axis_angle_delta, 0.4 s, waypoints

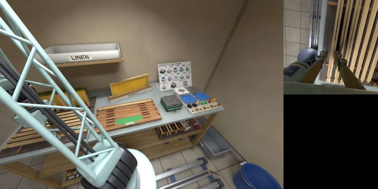R 391 -343 55, 0 0 -100, -2 -100 0, 25. Base. Head -106 37. Camera -43 127 629, -22 -77 -60, -96 27 0

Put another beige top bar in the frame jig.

position: 0.0 -1.0 0.4; rotation: 1.00 0.04 -0.01 0.2
base: 0.0 0.0 0.0
